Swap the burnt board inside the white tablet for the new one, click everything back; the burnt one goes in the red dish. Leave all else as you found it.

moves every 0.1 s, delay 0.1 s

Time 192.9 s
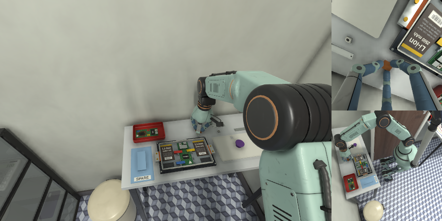C543 R544643374500600500401500486019t500483647i515508647m484509647e550542296

R500497500m508497497
R499490498t500502499i491497496m508497496
R497479494
R491477482
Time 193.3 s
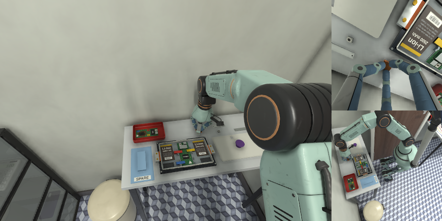C543 R544641374500600500401500486014t500488645i514506646m485507646e550541295

R482486467
R476494457
R475498454
R476500455
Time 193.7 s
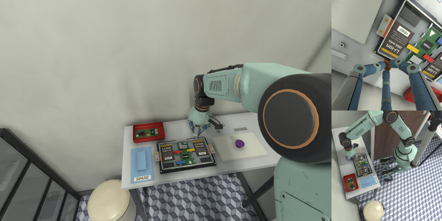C543 R537634361500600501401500486014t500488645i514506646m485507646e548531285

R476500456
R479504462
R486510474
R493510487
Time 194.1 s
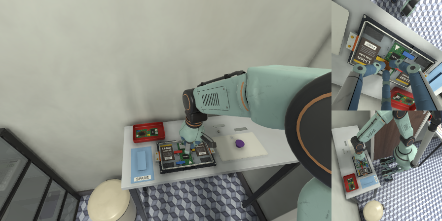C543 R527635343500600501401500486014t500488645i514506646m485507646e547523274

R498505496
R500501500
hold
R500500500
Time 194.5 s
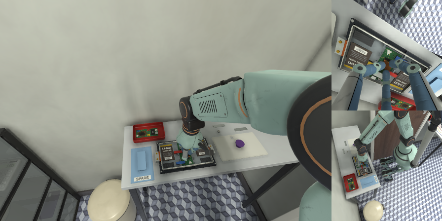C543 R525638339500600500401500486014t500488645i514506646m485507646e546522273

R500503500
R499508499
R499508499
R499504500
hold
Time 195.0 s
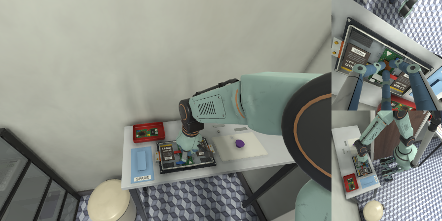C543 R525640339500600500401500486013t500488645i514506646m485507646e546523274

hold
R500502500
R500504500
R500506500
R500509500
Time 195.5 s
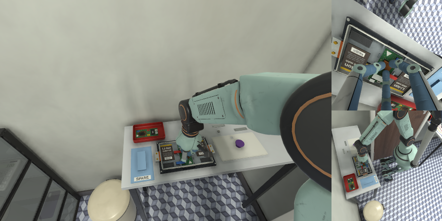C543 R524640339500600500401500486013t500488644i514506646m485507645e545523275

R500511500
R500513500
R500514501
R499516501
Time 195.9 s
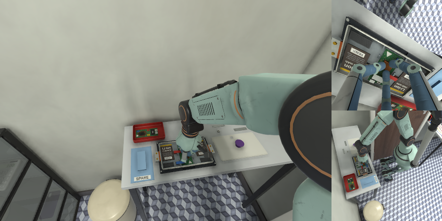C543 R524641340500600501401500486013t500488643i514506645m485507645e545524276

R499516500499497500500
R499516500499496500500
R499516501499502500500
R499516501499508500500
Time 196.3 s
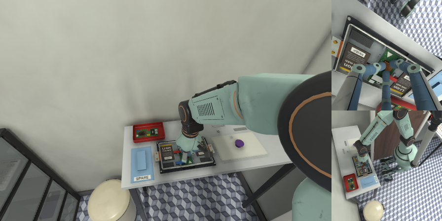C543 R524641340500600501401500483013t500489643i514507645m484507645e545524276

R499516501499504500500
R499515500499497500500
R499512500
R499510500
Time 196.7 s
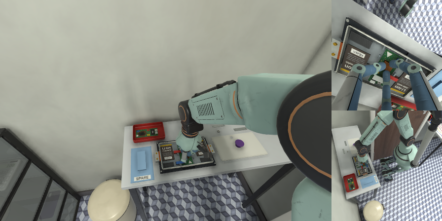C543 R525641340501600501401501486013t500489643i515507645m485508645e545524276

R499507500
R499504500
R499501500
R499499500
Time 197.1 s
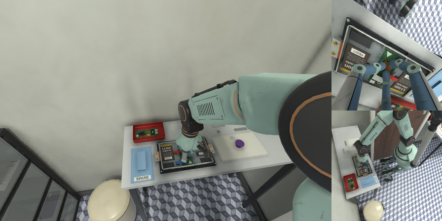C543 R525641339501600500401501486013t500489644i514506646m485507645e545524275

hold
R500499500
hold
hold
R500496501t500511494i480491488m520491489
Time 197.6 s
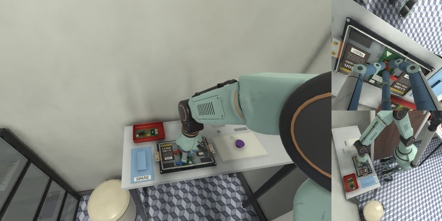C543 R525641339501600500401500486013t500488644i514506646m485507645e545523275

R499494501500501500500t500523485i466483473m534483474
R497493504500502500500t500531475i457478456m542478457
R495493507500502500500t500518485i457480455m542480457
R495493511501502501500t500504498m531487468
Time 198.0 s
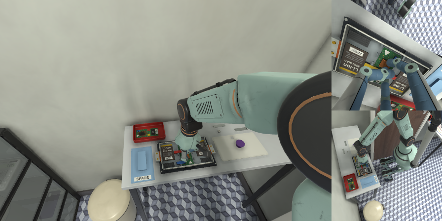C543 R524639340501600499401501488004t500516624i503498640m504489630e545524275

R493499509500503500500t500495512i477486473m515500494
R494501505t500472528i511506511m484519521
R498501501t500473529i510503509m487517518
Ri510502506m492516512
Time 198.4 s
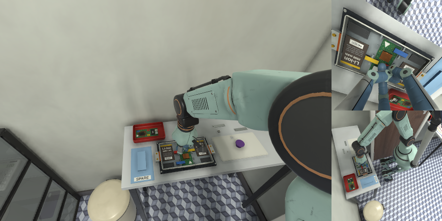C543 R521638343501600500400501491005t500519628i499501643m499488638e544525276

R500500500m499511504
R498500502
R497500504
R497502504
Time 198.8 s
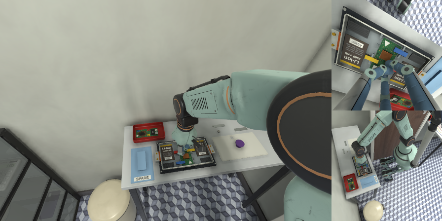C543 R521638344501600500400500491001t500508639i509499647m491499647e544525277

R498504502
R499504501
R500504500
R500504500
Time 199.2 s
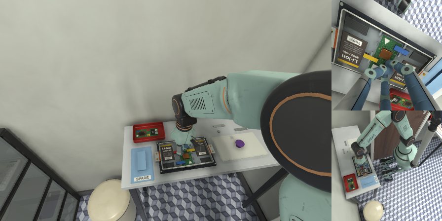C543 R520640344500600500400500491001t500508639i509499647m491499647e543526278

R500502500
Rt500489507
Ri495504499
hold
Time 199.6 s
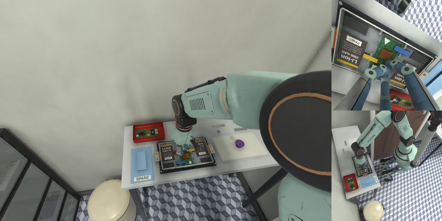C543 R520640345500600500400500491001t500508639i509499647m491499646e543526278

hold
R500501500500498501500
R500501500500496501500
R500502500500496500500
R500502500500497500500
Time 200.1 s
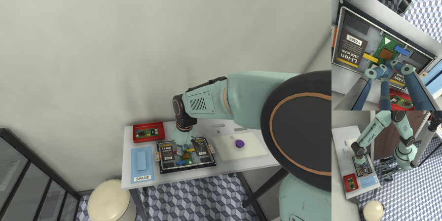C543 R520640345500600500401500488001t500508639i509499647m491499646e543526278

hold
hold
R497497500
R494494500
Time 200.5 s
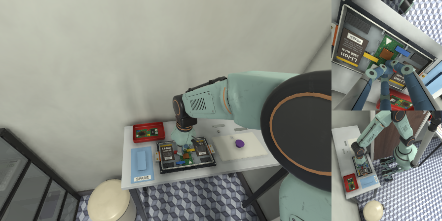C543 R520640345500600500401500485001t500508639i509499647m491499646e543526278

R493497499
R493503499i495504499
R496506499
R499506500
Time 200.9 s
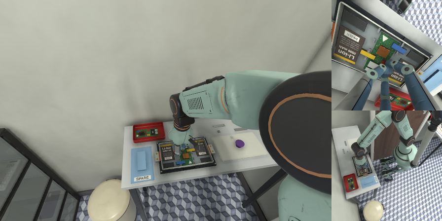C543 R517639344500600500401500485002t500507640i509499647m490499647e542526278

R500507500
R500509500
R500511500m504504500
R500514499t500496505i492502497m507502498
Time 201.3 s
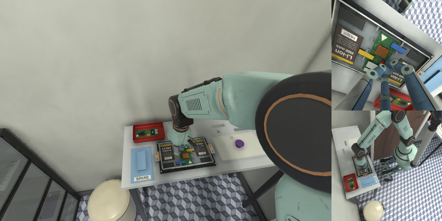C543 R517640345499600501401500485001t500507639i509499647m491499646e542527279

R500517499i492502498
R500518500t500489507i495504500m504504500
R500518500t500489506i495503500m504504500
hold
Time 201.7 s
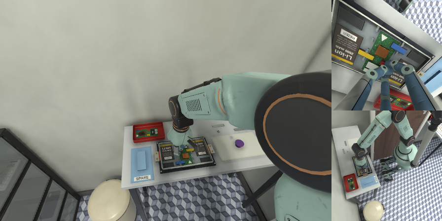C543 R516641345499600501401499485001t500509640i508498645m492499645e542527280

Rm504504500
hold
Ri496501500m503502501
R500509500t500488507i498502500m502503501
R500497500t500482507i503505501m497505502
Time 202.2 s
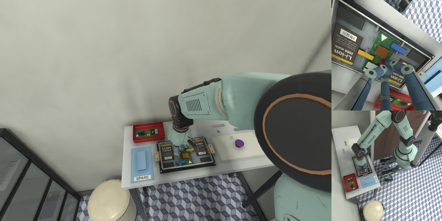C543 R516641345499600501401499485001t500508639i508498645m492498645e542527280

R498485501t500477508i505510501m494507502
R495476504t500477508i504510501m495507501
R496480503t500486504m498505500
R498492502t500497500i501503500m500504500
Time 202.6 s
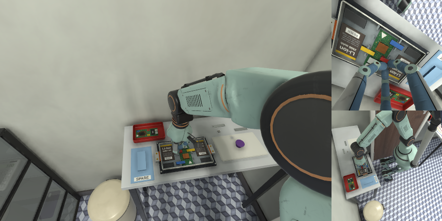C543 R516634345500600500401500485010t500488646i513505647m486504647e542525277

Rt500500498
Rt500499500
Rt500502501i498499500m503499500
R502502500t500504501i496497500m505498500
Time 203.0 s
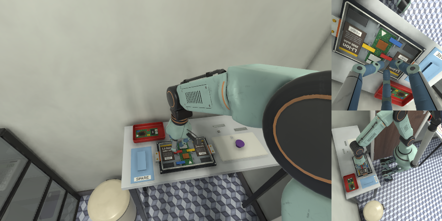C543 R515632346500600500401500485015t500485646i513508647m486508647e542525276

R504505499500499500500t500506500i496497500m505497500
R506507499500498500500t500506500i495497500m505497500
R508509499500496500500t500506500i495497500m505497500
R508509499500496500500t500505500i495497500m505497500
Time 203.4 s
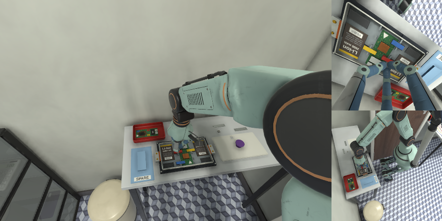C543 R517635345500600500401500483002t500492647i509505647m492505647e543525277

R507509499500497500500t500503498i497499498m503498498
R504508499t500506497i493496496m507496496
R501507500t500507497m507496496
R500506501
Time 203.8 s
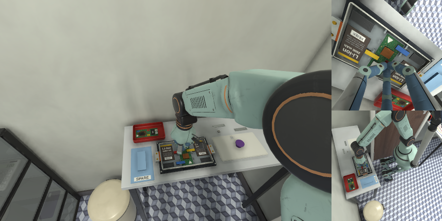C543 R520639345500600500402500479000t500493647i507504647m494504647e543526278

R500505500
R500503500i494496497
hold
hold
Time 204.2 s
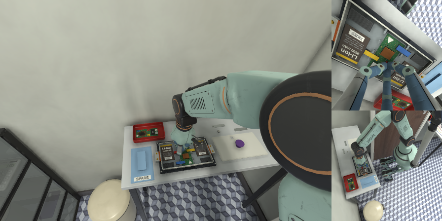C543 R519640345499600500402500480000t500494648i507504647m494504647e543526279

R500503499500502499500t500505497
R500503499500504499500m506496497
R501503499499504500500
R501503499499504500500i494497497
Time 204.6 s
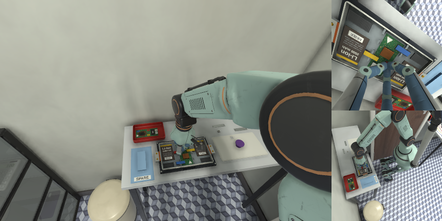C543 R519640345500600500401500483000t500493647i507504647m494504647e543526278

Rm506497497
hold
Rt500504498
hold
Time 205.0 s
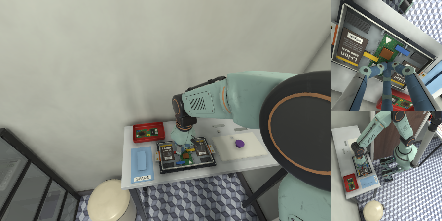C543 R520640345500600500401500486000t500494647i507504647m494504647e543526279

R500502500m505497497
R497498499i495497497
R495495499t500504497
R493498499
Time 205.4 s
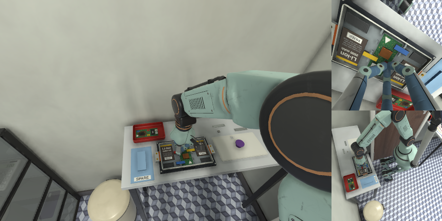C543 R519639345500600500401500486000t500493647i507504647m494504647e543526278

R493503499
R496505500
R499506500
R500508500
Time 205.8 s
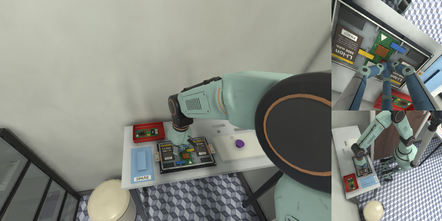C543 R517640345500600500401500486000t500493647i507504647m494504647e542527279

R500510500t500519489i478488484m522488484
R500513500t500532476i464480464m536480464
R500515499t500538467i458477449m541476449
R499517499i459477450
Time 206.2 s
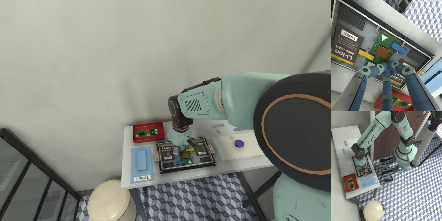C543 R517641345500600501401500486000t500495645i505503645m496503645e541527280

R499519499t500537469m540476451
R499520499i459476451m541475451
hold
hold
R499507499t500533473i461478457m538477457
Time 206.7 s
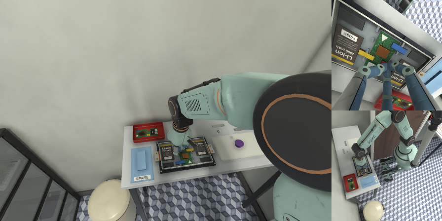C543 R517641345500600501401500486000t500495645i505503645m496504645e541527280

R498495500t500518488i476486480m523485480
R496482502t500497499i499500498m500499498
R495474503t500489501i508505501m491504501
R497483502t500491501
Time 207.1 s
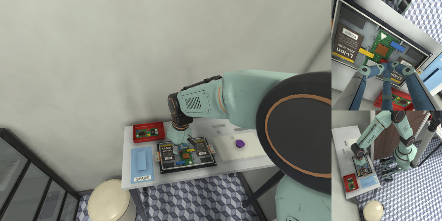C543 R516637345500600500401500486000t500493645i506503645m495503645e542526277

R499495502
R499499501i503502501
hold
R501500501t500496500i504502500m496502500
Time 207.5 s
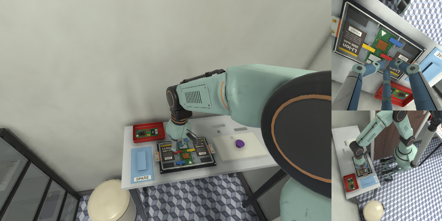C543 R515633346500600500401500486014t500484646i513508646m487507646e542525276

R504501511
R506501522
R509501532
R511501538
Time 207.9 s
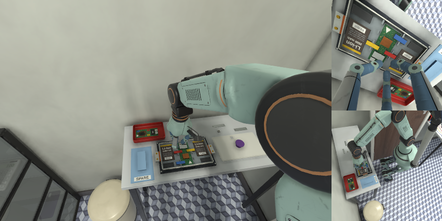C543 R517633351500600500401500486022t500481646i516509646m484509646e542527280

R512502536
R509501528
R505500515
hold
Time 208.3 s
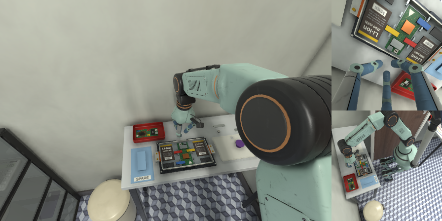C543 R521633365500600499401500486023t500481646i517510646m483509646e542535289

hold
R511498504
R523497509
R536497513500500499500
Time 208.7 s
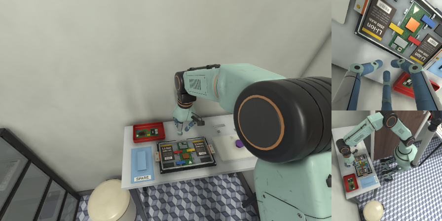C543 R524633367500600500401500486023t500481646i517510646m483509646e543536290

R544498516501500497500
R548499518501500496500
R549499518501500495500
R549499518501500494500
